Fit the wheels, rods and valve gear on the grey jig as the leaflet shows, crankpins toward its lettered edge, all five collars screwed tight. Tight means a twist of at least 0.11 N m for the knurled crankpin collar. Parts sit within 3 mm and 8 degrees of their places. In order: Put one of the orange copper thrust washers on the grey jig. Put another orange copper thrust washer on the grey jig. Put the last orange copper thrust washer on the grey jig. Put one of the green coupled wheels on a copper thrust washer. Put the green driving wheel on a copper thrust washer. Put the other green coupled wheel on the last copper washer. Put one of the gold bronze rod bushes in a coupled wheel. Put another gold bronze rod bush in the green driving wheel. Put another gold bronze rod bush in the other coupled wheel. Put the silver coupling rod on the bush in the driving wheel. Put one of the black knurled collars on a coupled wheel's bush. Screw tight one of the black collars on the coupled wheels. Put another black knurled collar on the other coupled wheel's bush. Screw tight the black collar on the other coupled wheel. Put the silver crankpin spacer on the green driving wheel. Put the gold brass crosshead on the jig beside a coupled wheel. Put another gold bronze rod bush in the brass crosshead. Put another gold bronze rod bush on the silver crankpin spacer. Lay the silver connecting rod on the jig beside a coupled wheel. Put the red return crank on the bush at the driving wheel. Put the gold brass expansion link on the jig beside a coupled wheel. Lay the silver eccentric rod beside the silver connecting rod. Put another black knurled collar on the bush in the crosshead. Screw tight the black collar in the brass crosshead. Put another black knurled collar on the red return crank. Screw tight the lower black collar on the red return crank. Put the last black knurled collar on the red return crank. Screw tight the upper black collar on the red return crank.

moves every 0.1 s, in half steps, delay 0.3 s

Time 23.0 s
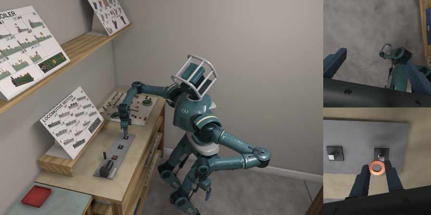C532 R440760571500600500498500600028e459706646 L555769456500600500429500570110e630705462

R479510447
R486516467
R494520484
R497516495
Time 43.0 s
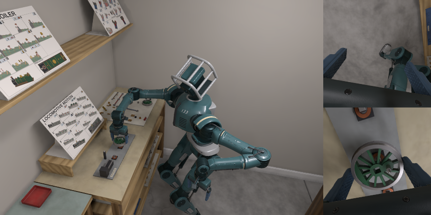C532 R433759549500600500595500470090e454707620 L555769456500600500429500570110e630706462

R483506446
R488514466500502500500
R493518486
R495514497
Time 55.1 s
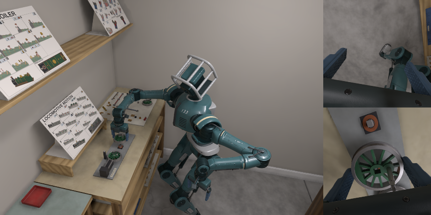C532 R434759556499600500596501473090e455712627 L555769456500600500429500570110e630706462

R501512498
R500504500
hold
hold
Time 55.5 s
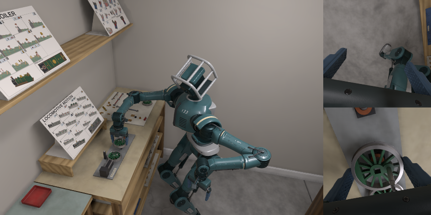C532 R434763551500600499597500476090e455714623 L555769456500600500429500571110e630706462

hold
R502500501
R501502502502502501500
R501506502
R502506501
R502508501
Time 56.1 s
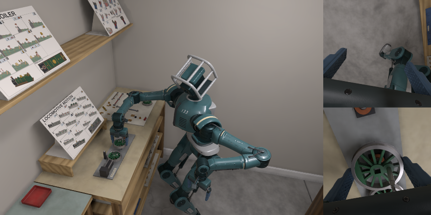C532 R434763551499600499597500476090e455714623 L555769456500600500429500570110e630706462

R500508500
R500508500
R502508501
R502508501
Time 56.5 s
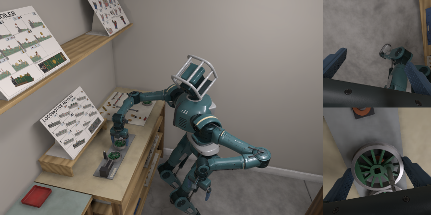C532 R434765551499600500597501475090e455715623 L555769456500600500429500570110e630706462

R500508500
R500508500
R500508500
R500504500
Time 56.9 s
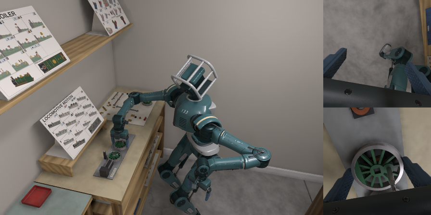C532 R434767551499600500597501475090e455716623 L555769456500600500429500570110e630706462

hold
hold
R500498500
hold
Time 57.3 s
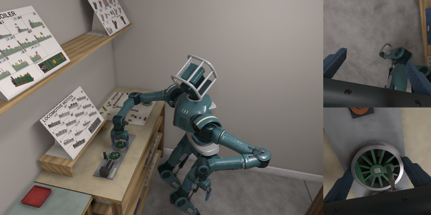C532 R434769551499600500597501475090e455717623 L555769456500600500429500570110e630706462

hold
hold
R500500500500500500514
R500500500500500500507
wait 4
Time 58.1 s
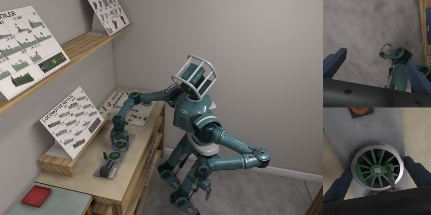C532 R434769551499600500597501475097e455717623 L555769456500600500429500570110e630706462

R500482500
R502464507
R511452538500498500500
R521454576500496500507
R531468608500494500500
R537486624500492500500
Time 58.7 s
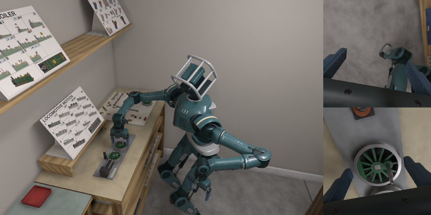C532 R435763554499600500597501476097e455714626 L555769456500600500429500570110e630706462

R540498631501490498500
R539500635501488498500
R540500631501486498500
R540500631501486498500
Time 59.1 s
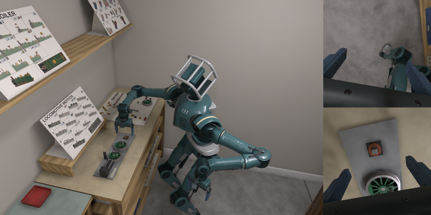C532 R441758575498600500598502480104e458712644 L555769456500600500429500571110e630706462

R539500633501486498500
R539500635501484498500
R538500630501484498500
R540500631502484499500
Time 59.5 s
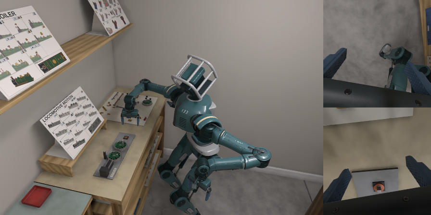C532 R448758603499600499599501490104e472711670 L555769456500600500429500570110e630706462

R538500630502486501500
R539500633500486500500
R540498631501486498500e629472530
R538498630501486498500e623480519
